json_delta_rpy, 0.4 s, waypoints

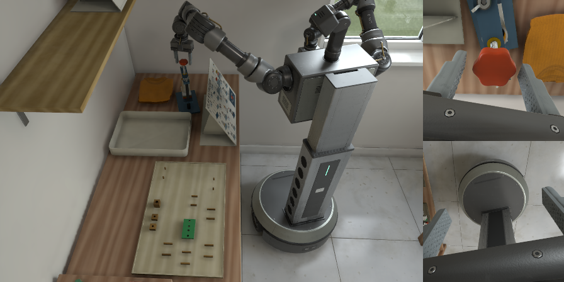R 378 -87 995, 0 0 -100, 0 -100 0, 110. L 469 587 1089, 0 0 -100, 46 89 0, 63. Base. Camera -1020 764 2063, 67 -14 -73, -23 -97 -2

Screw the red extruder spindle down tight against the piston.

{"right": {"position": {"x": -0.1, "y": -0.2, "z": 0.0}}, "left": {"position": {"x": -0.5, "y": -0.1, "z": 0.4}, "rotation": {"roll": 0.1, "pitch": 0.0, "yaw": 47.1}}}
